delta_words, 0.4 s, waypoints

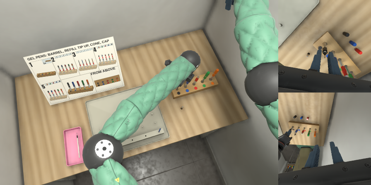R 383 655 656, 19 95 -24, 78 0 63, 30. L 206 941 430, 0 100 0, 61 0 80, 18. Base. Camera 1068, 0 93 37, 100 0 0

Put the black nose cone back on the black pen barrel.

R right 0 L right 1 up 35 near 1 B500500500
